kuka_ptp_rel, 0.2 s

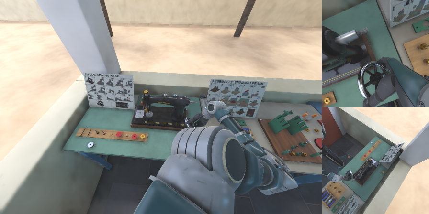R joints -49 23 57 101 67 -76 74, 150 -512 136, 53 57 -63, -19 -64 -74, 96, tips 16 -14 121, 22 116 118, 4 115 122, -13 112 119, -27 103 103. Torso joints 839. Base. Head -57 50. Camera 91 -70 796, 35 -53 -77, -84 -55 0

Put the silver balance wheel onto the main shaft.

PTP_REL {A1 1.12, A2 3.23, A3 5.75, A4 -11.55, A5 10.73, A6 -4.83, A7 -3.60}
